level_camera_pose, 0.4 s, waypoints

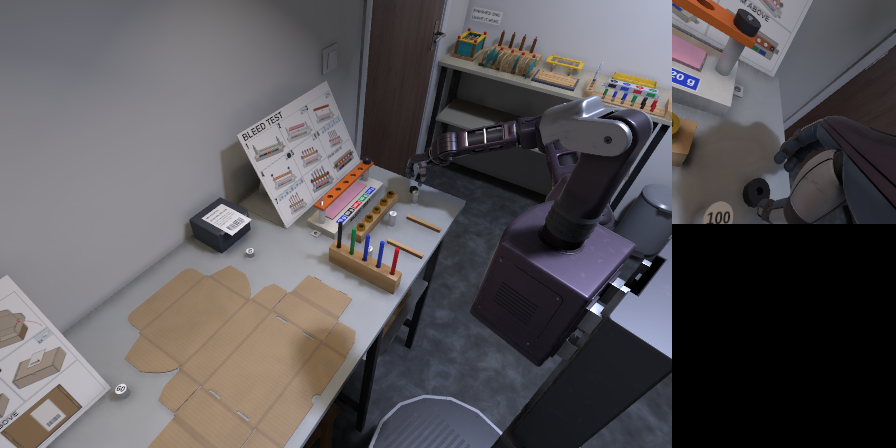R 279 789 1058, 0 100 0, -44 0 90, 35, tips 13 15 105, 20 63 106, 5 64 105, -9 34 55, -18 33 50. Base. Camera 843, 2 69 73, 100 -3 0
R570697515500600500456500590035t500500500i500500500m500500500r500500500l500500500 B500500500

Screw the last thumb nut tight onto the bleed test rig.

R570701515500600500455500589036t500501500r500500499l500500499
